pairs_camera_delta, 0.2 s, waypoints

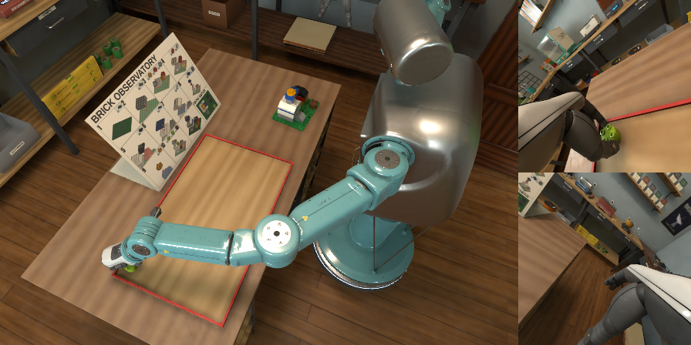R 283 -575 1202, -1 55 83, -82 -48 31, 96, tips 15 -12 123, 21 106 124, 4 106 125. L -348 245 864, -1 55 84, 99 -11 8, 15, tips 15 -25 124, 15 -65 125, 7 -44 70. Base. Camera 888, 1 -55 -83

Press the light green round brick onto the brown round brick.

L: position x=+0 y=-1 z=-1 grip=-15 thumb thumb_x=+2 thumb_y=-18 thumb_z=-5 index index_x=+3 index_y=+18 index_z=-6 middle middle_x=+0 middle_y=+0 middle_z=-2
